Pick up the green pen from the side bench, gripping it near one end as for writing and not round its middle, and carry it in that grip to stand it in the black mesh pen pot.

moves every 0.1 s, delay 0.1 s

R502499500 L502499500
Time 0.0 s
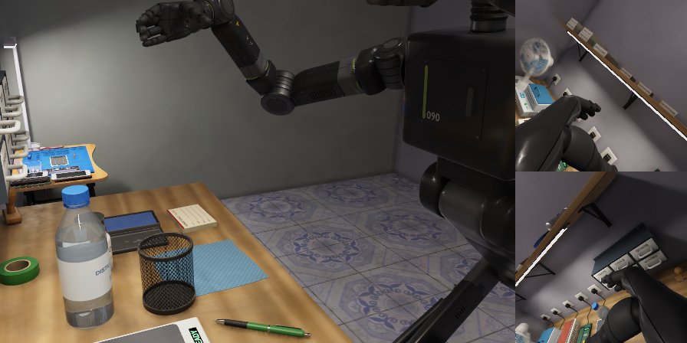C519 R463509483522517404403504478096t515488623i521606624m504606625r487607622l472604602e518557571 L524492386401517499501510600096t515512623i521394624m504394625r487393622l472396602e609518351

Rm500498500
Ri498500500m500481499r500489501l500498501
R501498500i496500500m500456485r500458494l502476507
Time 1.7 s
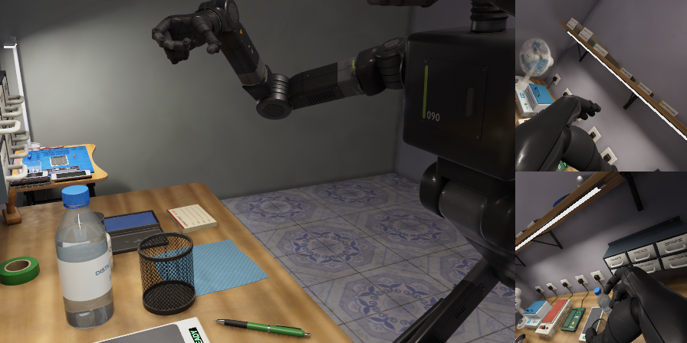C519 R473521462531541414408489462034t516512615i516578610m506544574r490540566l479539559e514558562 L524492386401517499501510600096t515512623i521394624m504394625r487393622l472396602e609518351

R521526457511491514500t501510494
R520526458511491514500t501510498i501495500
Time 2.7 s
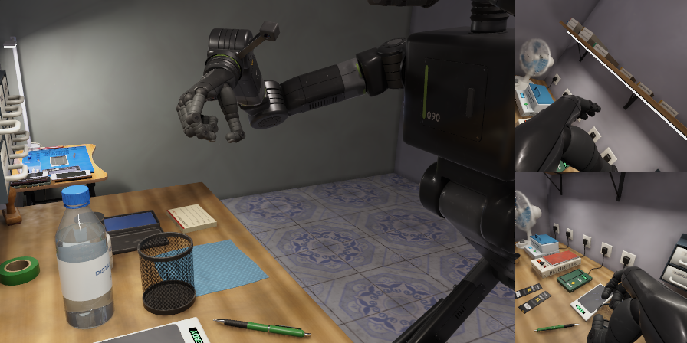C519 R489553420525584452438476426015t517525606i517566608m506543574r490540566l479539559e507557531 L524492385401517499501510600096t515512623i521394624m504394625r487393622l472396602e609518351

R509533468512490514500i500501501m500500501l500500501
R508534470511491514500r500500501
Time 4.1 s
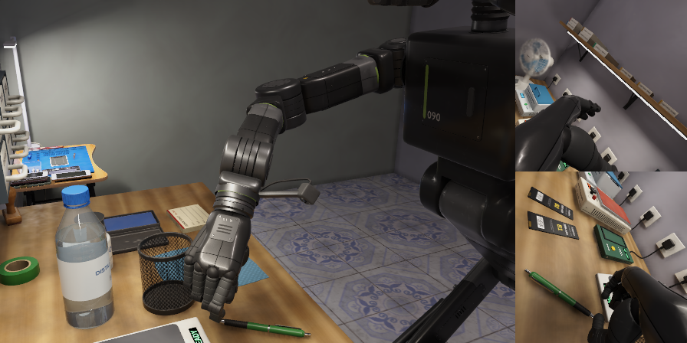C519 R490604391488599496477493403014t517527606i517567608m506543574r490540566l479539560e515549493 L524492385401517499501510600096t515512623i521394624m504394625r487393622l472396602e609518351

hold
hold
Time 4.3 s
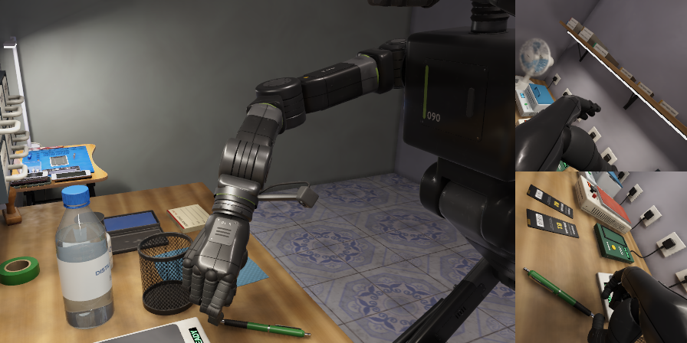C519 R490605390488599496477493403014t517527606i517567608m506543574r490540566l479539560e515549493 L524492385401517499501510600096t515512623i521394624m504394625r487393622l472396602e608518351

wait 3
R501498503
R501497503
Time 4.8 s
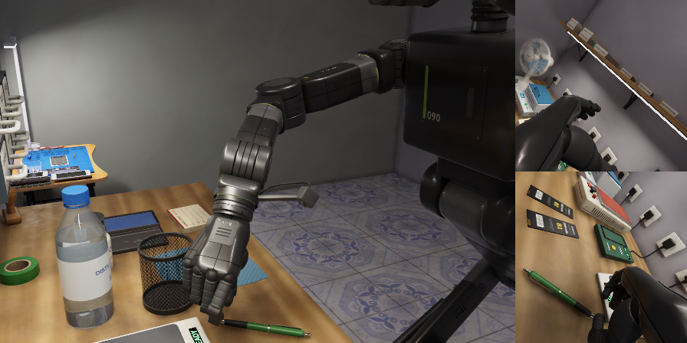C519 R490605390488599496477493403014t517527606i517567608m506543574r490540566l479539560e515549493 L524492385401517499501510600096t515512623i521394624m504394625r487393622l472396602e608518351

hold
hold
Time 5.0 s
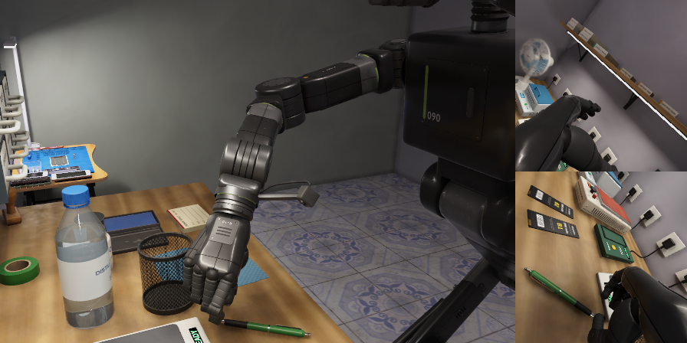C519 R490605391488599496477493403014t517527606i517567608m506543574r490540566l479539560e514549493 L524492385401517499501510600096t515512623i521394624m504394625r487393622l472396602e608518351

hold
R504504501500499500500
R507510501
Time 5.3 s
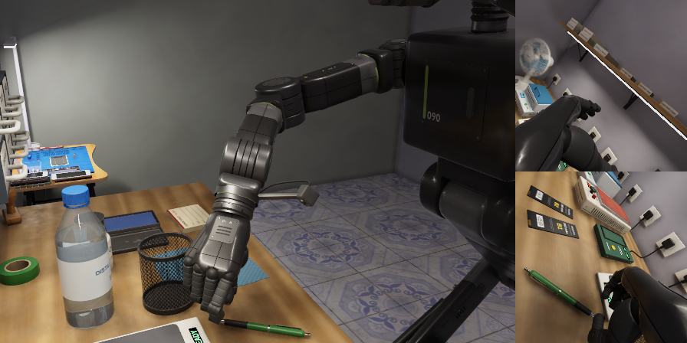C519 R490605391488599496477493403014t517527606i517567608m506543574r490540566l479539560e514549493 L524492385401517499501510600096t515512623i521394624m504394625r487393622l472396602e608518351

R506513501500499500500
R503512501
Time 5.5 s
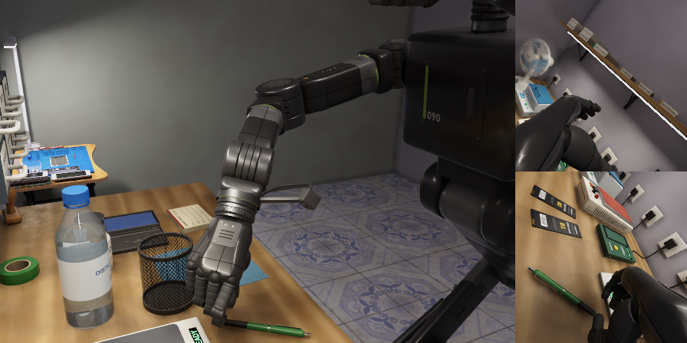C519 R491607391488599496478493403014t517527606i517567608m506543574r490540566l479539560e515550493 L524492385401517499501510600096t515512623i521394624m504394625r487393622l472396602e608518351

R501509502
R501505502
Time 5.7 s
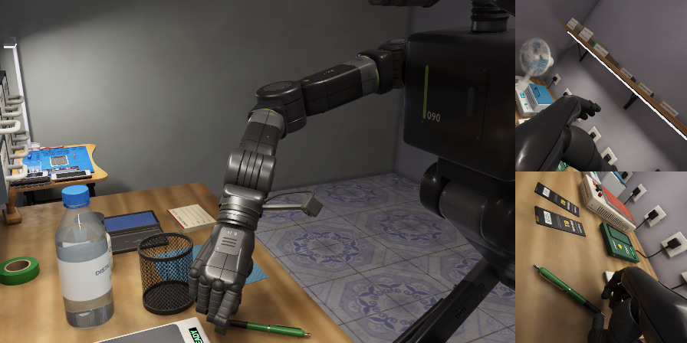C519 R492609391488599496478493403014t517527606i517567608m506543574r490540566l479539560e515551493 L524492385401517499501510600096t515512623i521394624m504394625r487393622l472396602e608518351

R501502501
hold
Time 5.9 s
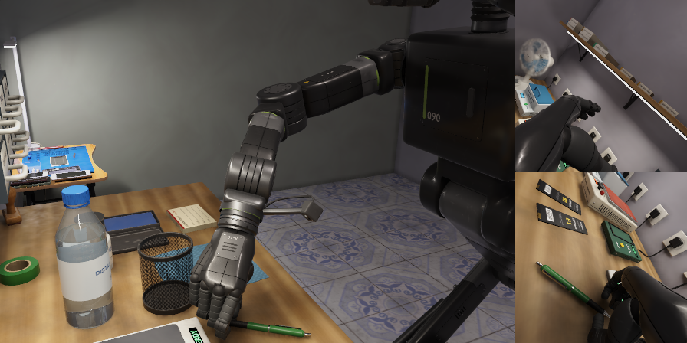C519 R492611391488599496478493403014t517527606i517567608m506543574r490540566l479539560e515552493 L524492385401517499501510600096t515512623i521394624m504394625r487393622l472396602e608518351

hold
hold
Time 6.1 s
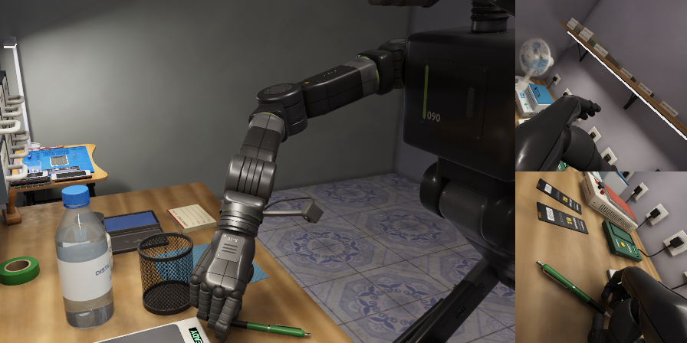C519 R492611391488599496478493403014t517527606i517567608m506543574r490540566l479539560e515552493 L524492385401517499501510600096t515512623i521394624m504394625r487393622l472396602e608518351

Rt500505500i500494499
hold
hold
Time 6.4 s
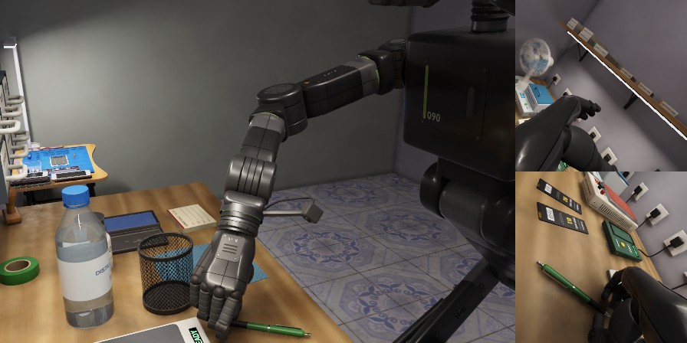C519 R492611391488599496478493403008t517530606i518563608m506543574r490540566l479539560e515552493 L524492385401517499501510600096t515512623i521394624m504394625r487393622l472396602e608518351

Ri500495500
Rt500501500i500495500
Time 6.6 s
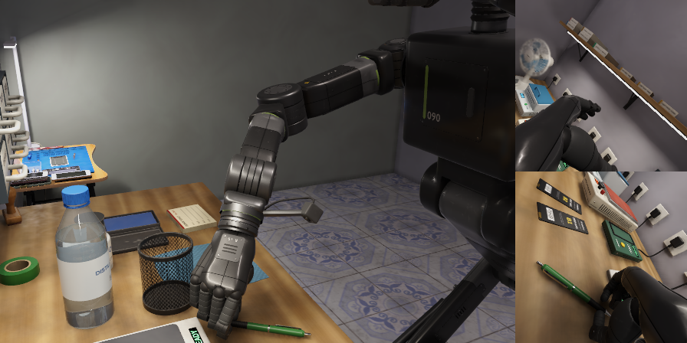C519 R492611391488599496478493403006t517531606i518562607m506543574r490540566l479539560e515552493 L524492385401517499501510600096t515512623i521394624m504394625r487393622l472396602e608518351

Rt500502500
Rt500503500i500495500
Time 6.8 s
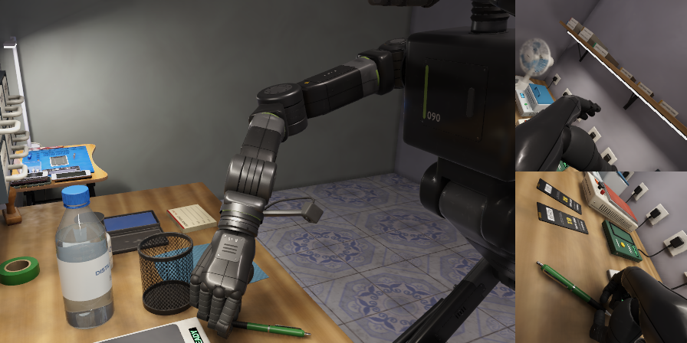C519 R492611391488599496478493403004t517532606i518558608m506543574r490540566l479539560e515552493 L524492385401517499501510600096t515512623i521394624m504394625r487393622l472396602e608518351

Rt500504500i500495500
Rt500504500
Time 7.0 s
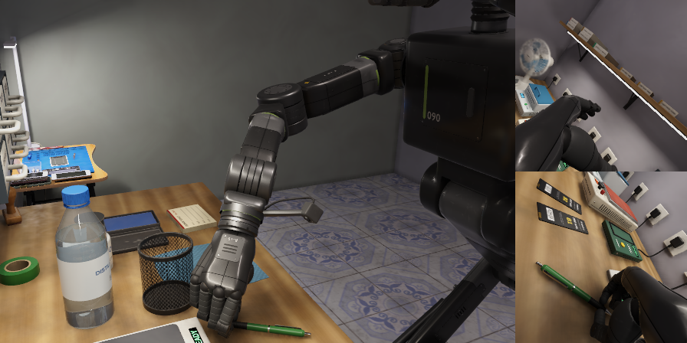C519 R492611391488599496478493403001t517534606i519556608m506543574r490540566l479539560e515552493 L524492385401517499501510600096t515512623i521394624m504394625r487393622l472396602e608518351

Rt501500500i500499500
Rt501501498i501497498m500500499r500500499l500500499
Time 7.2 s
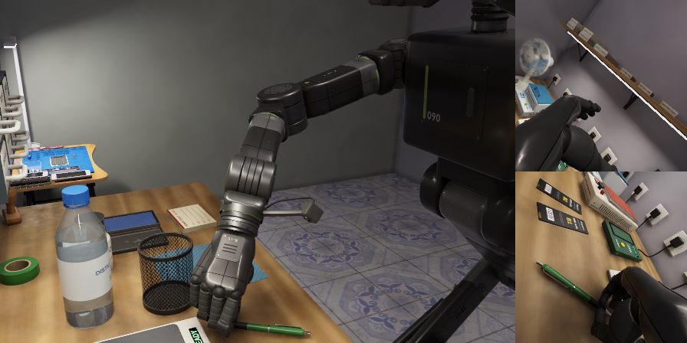C519 R492611391488599496478493403000t517535607i519555609m506543574r490540566l479539560e515552493 L524492385401517499501510600096t515512623i521394624m504394625r487393622l472396602e608518351

Rt501504497i501495496m500500497r500500497l501500497
Rt500506497i501493496
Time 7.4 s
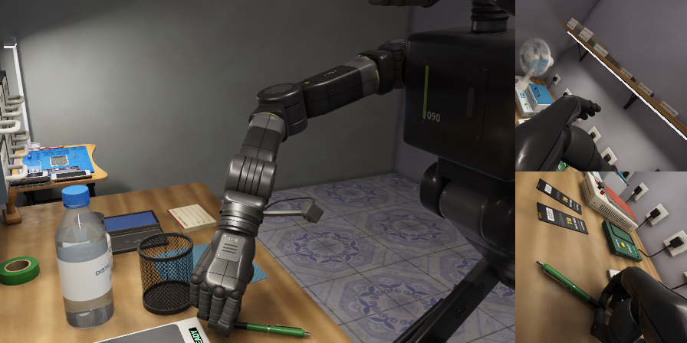C519 R492611391488599496478493403000t518534606i519555608m506543574r490540566l478539559e515552493 L524492385401517499501510600096t515512623i521394624m504394625r487393622l472396602e608518351

Ri501494497m500500497r500500497
Rt500507498i501493497m500500497r500500497l501500497
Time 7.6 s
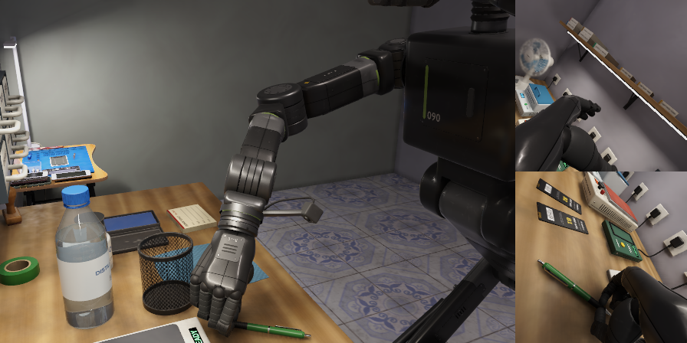C519 R492611391488599496478493403000t518535606i519554608m506543572r490540564l479539557e515552493 L524492385401517499501510600096t515512623i521394624m504394625r487393622l472396602e608518351

Rm500500497
Rt501507497m500500497r500500497
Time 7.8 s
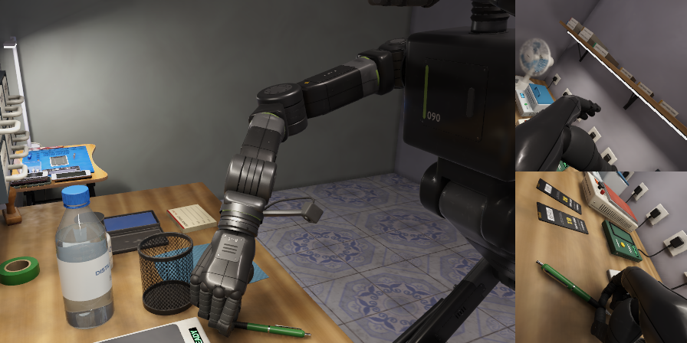C519 R492611391488599496478493403000t517535606i519554608m506543570r490540562l479539556e515552493 L524492385401517499501510600096t515512623i521394624m504394625r487393622l472396602e608518351

Rm500500497r500500497l500500498
hold
R500498502m500500497r500501497l500501498
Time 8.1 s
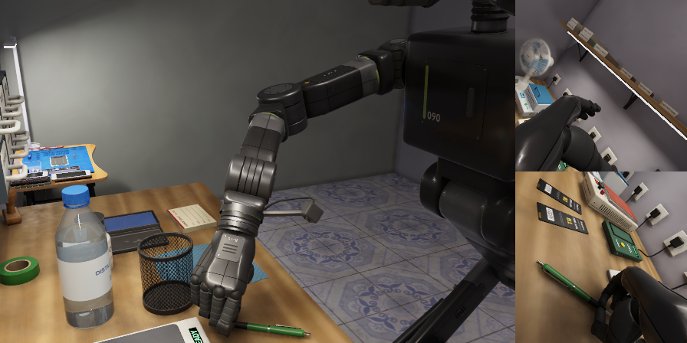C519 R492611391488599496478493403000t518535606i519554608m506543567r490540560l479539554e515552493 L524492385401517499501510600096t515512623i521394624m504394625r487393622l472396602e608518351

R500493502
R500487501
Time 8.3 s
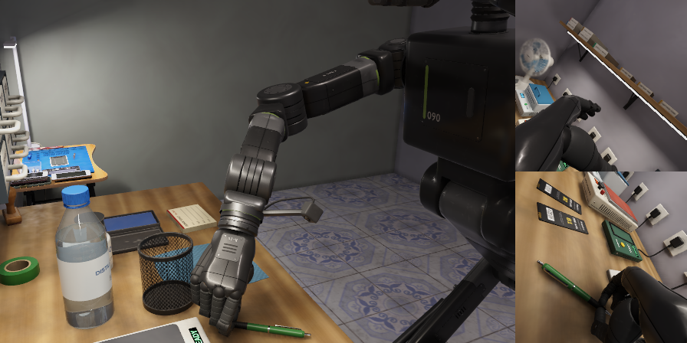C519 R492611391488599496478493403000t518535606i519554608m506544565r490540558l479540553e515552493 L524492385401517499501510600096t515512623i521394624m504394625r487393622l472396602e608518351

R500479501500500503500m500501498r500501499l500501499
R500472502501500507500
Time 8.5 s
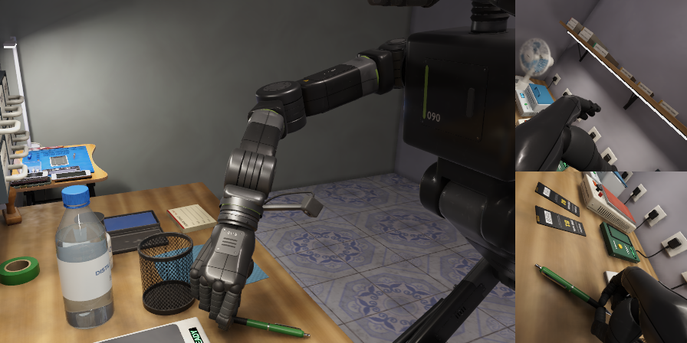C519 R492608391488599496478493403000t518536606i519554608m506544565r490541558l479540552e515551493 L524492385401517499501510600096t515512623i521394624m504394625r487393622l472396602e608518351

R498463503502500512500
R497458503503500516500m500501499r499501499l500501499
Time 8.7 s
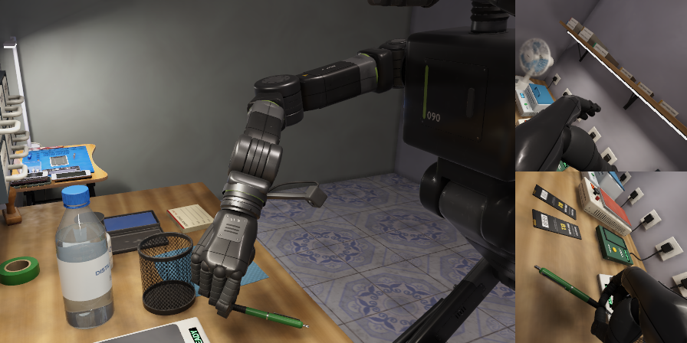C519 R491602391482598497479493403000t518536606i519554608m506544563r490541557l479541552e514548494 L524492385401517499501510600096t515512623i521394624m504394625r487393622l472396602e608518351

R495456504503500518500
R493457505503500518500
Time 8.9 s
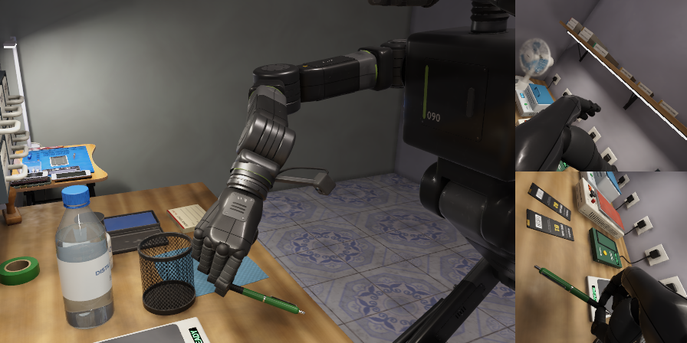C519 R490593391470595499480492402000t518536606i519554608m506545563r490542557l478541551e513542494 L524492385401517499501510600096t515512623i521394624m504394625r487393622l472396602e609518351

R491459506503500518500r500502499
R489462507503499518500
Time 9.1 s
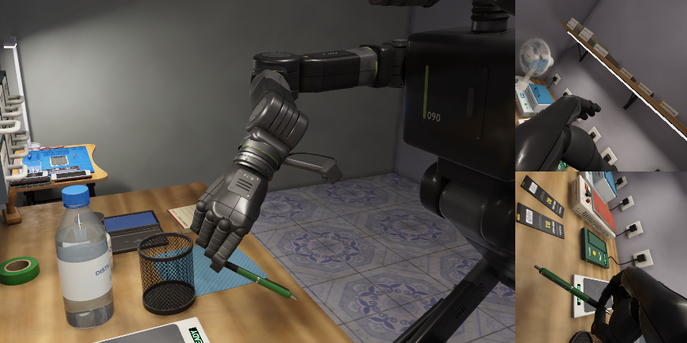C519 R488584392458591501481492402000t518536606i519554608m506545562r490542556l478542551e512536494 L524492385401517499501510600096t515512623i521394624m504394625r487393622l472396602e609518351

R488465508503499519500
R486467509503500519500
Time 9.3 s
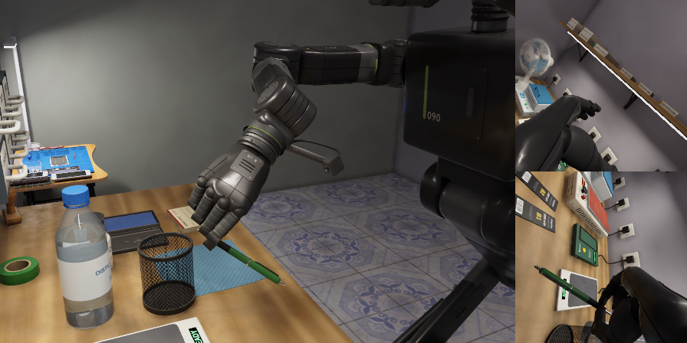C519 R485577394446584503482492402000t518536606i519554608m506545562r490543556l478542551e512530495 L524492385401517499501510600096t515512623i521394624m504394625r487393622l472396602e608518351

R485469509503500519500
R484472510503500518500e502476502
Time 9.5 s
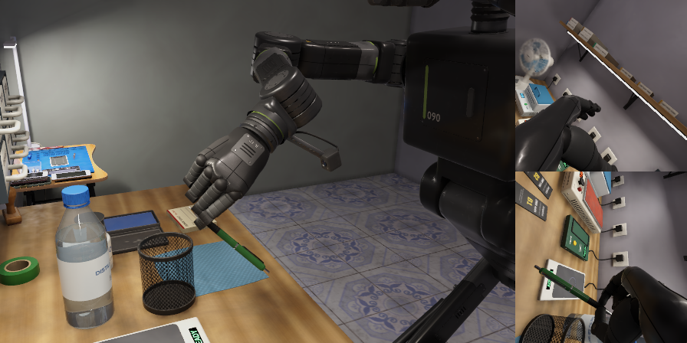C519 R482570396435576505483492402000t518536606i519554608m506545562r490543556l478542551e511526495 L524492385401517499501510600096t515512623i521394624m504394625r487393622l472396602e608518351

R482476511503500518500e502478502
R480477511503500519500e501483505
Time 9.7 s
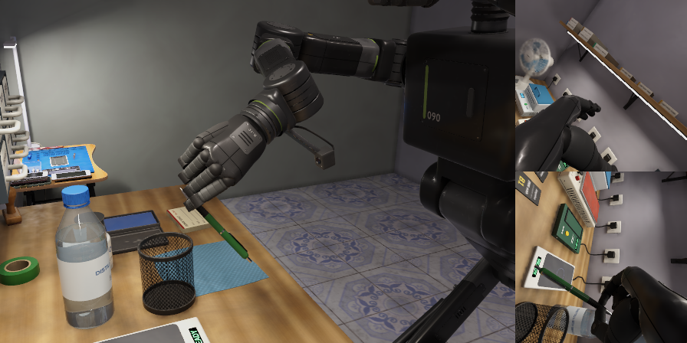C519 R478564398426567506485492402000t518536606i519554608m506545562r490543556l478542551e512521496 L524492385401517499501510600096t515512623i521394624m504394625r487393622l472396602e608518351

R479482512503500518500e502483503
R478484513503500518500t500506497i501492495e503482502
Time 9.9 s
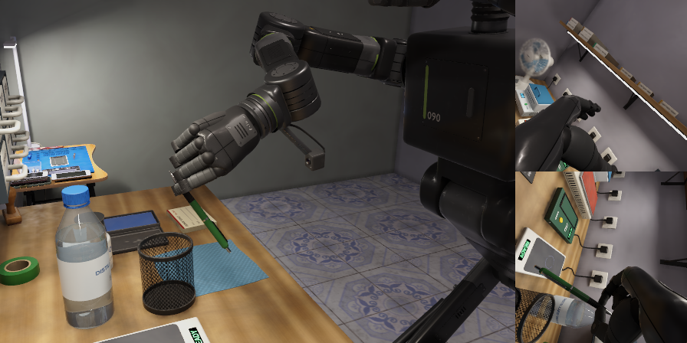C519 R473560400418556508486493401000t518536606i519554608m506545562r490543556l478542551e512517497 L524492385401517499501510600096t515512623i521394624m504394625r487393622l472396602e608518351

R477487513503500519500
R476491513503500518500
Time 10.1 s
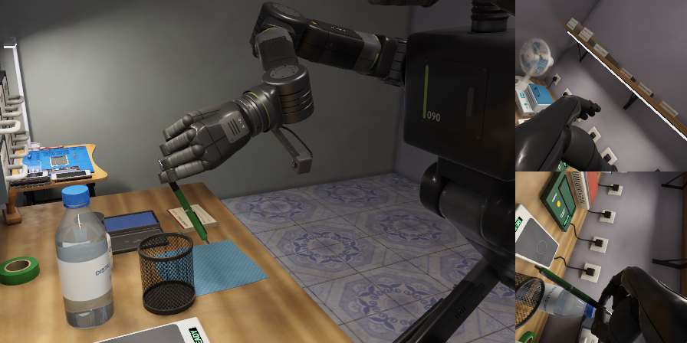C519 R468556402411545509487493401000t518536606i519554608m506545562r490543556l478542551e512513498 L524492385401517499501510600096t515512623i521394624m504394625r487393622l472396602e609518351

R478495512503500515500
R482497511502500513500
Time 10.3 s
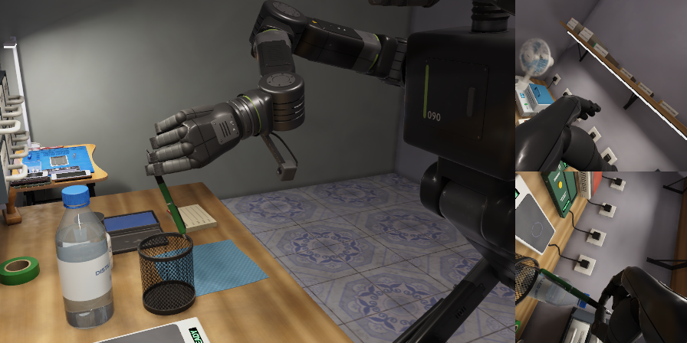C519 R463554405406533510487494401000t517536606i519554608m506545562r490543556l478542551e512513499 L524492385401517499501510600096t515512623i521394624m504394625r487393622l472396602e609518351

R488499508501500509500
R493499506501500506500
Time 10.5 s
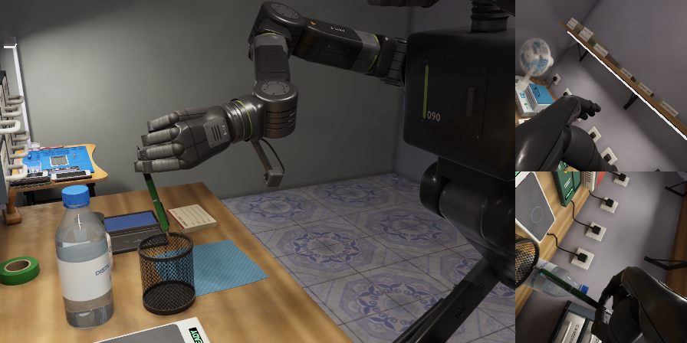C519 R459554407404525510488495401000t517536606i519554608m506545562r490543556l478542551e512513500 L524492385401517499501510600096t515512623i521394624m504394625r487393622l472396602e609518351

R496498503
R499499502
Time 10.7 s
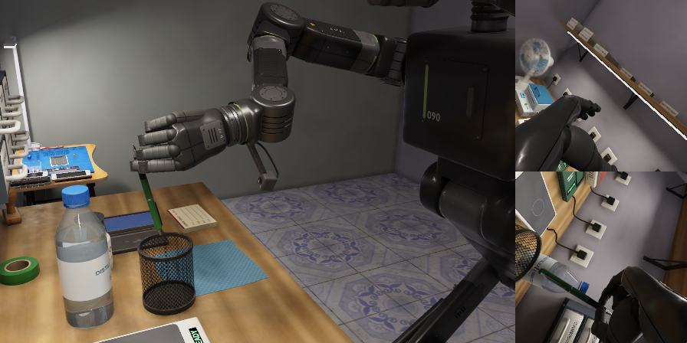C519 R458554407403522510488495401000t517536606i519554608m506545562r490543556l478542551e511514500 L524492385401517499501510600096t515512623i521394624m504394625r487393622l472396602e609518351

hold
hold
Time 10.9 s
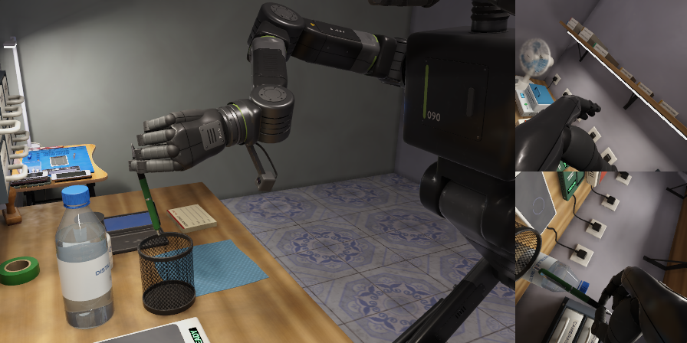C519 R458554407403522511488495401000t517536606i519554608m506545562r490543556l478542551e511514500 L524492385401517499501510600096t515512623i521394624m504394625r487393622l472396602e609518351

hold
R501510502e502500496
R502524502500499500500e504501491
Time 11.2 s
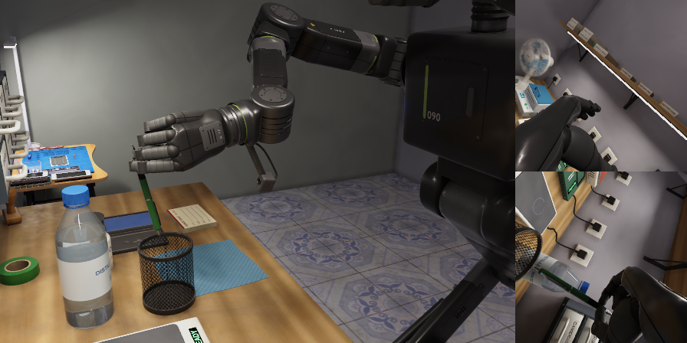C519 R458554407403522511488495401000t517536606i519554608m506545562r490543556l478542551e511514500 L524492385401517499501510600096t515512623i521394624m504394625r487393622l472396602e609518351

R502538500501499499500e509501481
R502545500502499499500e513501475
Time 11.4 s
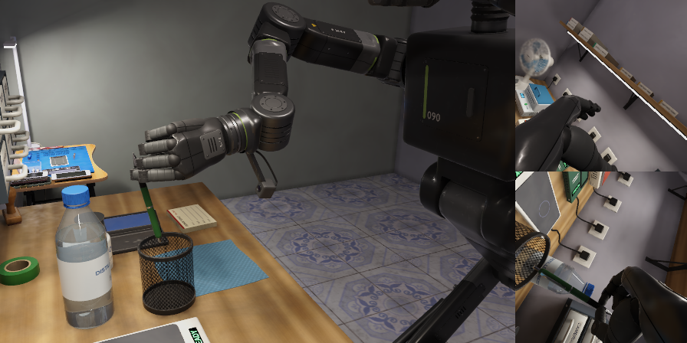C519 R458559408403522510489495401000t517536606i519554608m506545562r490543556l478542551e512514498 L524492385401517499501510600096t515512623i521394624m504394625r487393622l472396602e609518351

R502543500e513505475
R501534501e511507480
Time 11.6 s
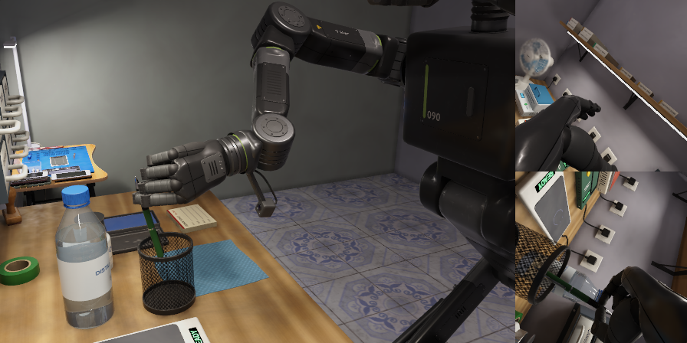C519 R458568407403522510489497401000t517536606i519554608m506545562r490543556l478542551e514514493 L524492385401517499501510600096t515512623i521394624m504394625r487393622l472396602e609518351

R501524502e509506484
R501516502e507505488
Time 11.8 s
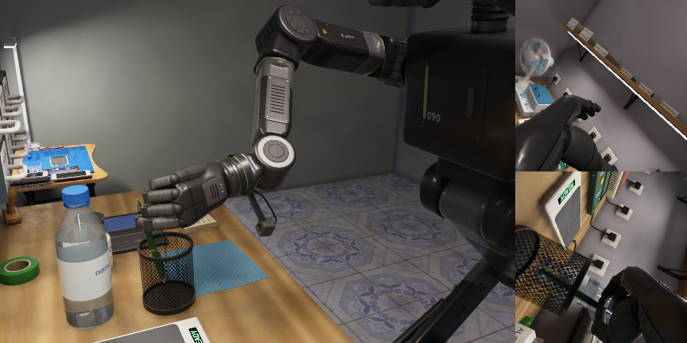C519 R458576407403522510490497401000t517536606i519554608m506545562r490543556l478542551e517516489 L524492385401517499501510600096t515512623i521394624m504394625r487393622l472396602e609518351

R501510502e504504493
R501505501
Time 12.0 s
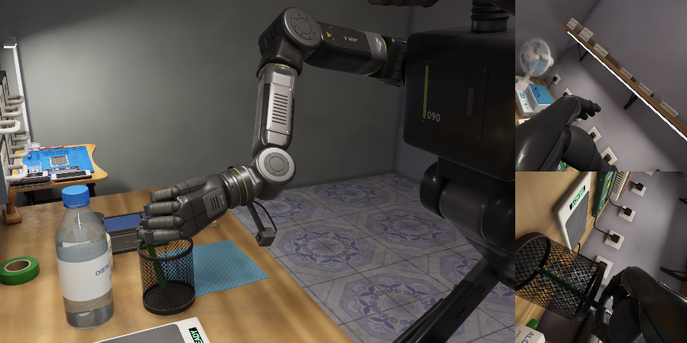C519 R458580407403522510489497401000t517536606i519554608m506545562r490543556l478542551e518517486 L524492385401517499501510600096t515512623i521394624m504394625r487393622l472396602e608518351

hold
hold
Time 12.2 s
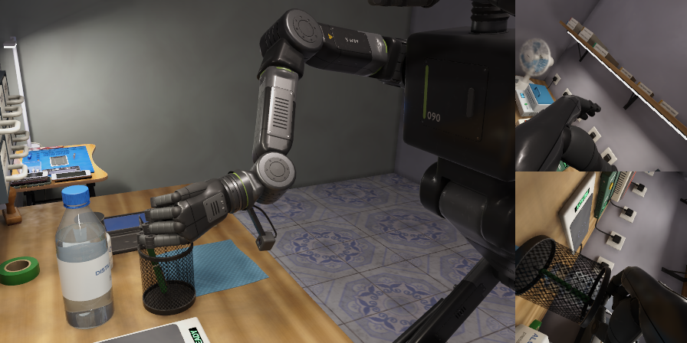C519 R458581407403522510489497401000t517536606i519554608m506545562r490543556l478542551e518517485 L524492385401517499501510600096t515512623i521394624m504394625r487393622l472396602e608518351

hold
Rt501503499i501496498
Rt501500500i500499500
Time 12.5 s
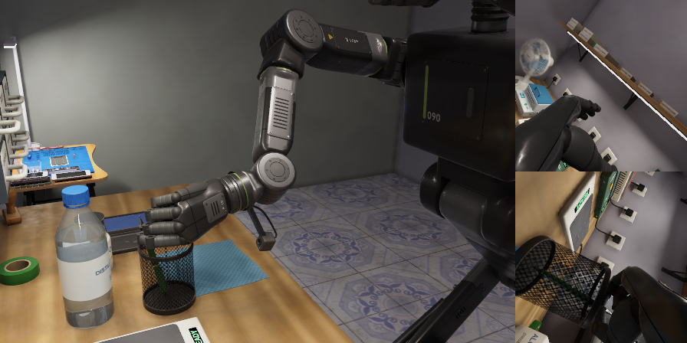C519 R458581407403522510489497401000t517536606i519554608m506545562r490543556l478542551e518518485 L524492385401517499501510600096t515512623i521394624m504394625r487393622l472396602e608518351

Rt500499500i500501500
Rt500498500i500502500
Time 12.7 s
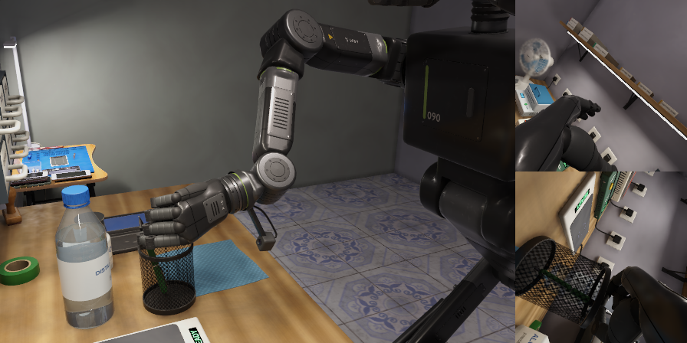C519 R458581407403522510489497401000t517535606i519554609m506545562r490543556l478542551e518518485 L524492385401517499501510600096t515512623i521394624m504394625r487393622l472396602e608518351

Rt500497500i500503499
Rt500496500i499506500m500499502r500499501l500499501
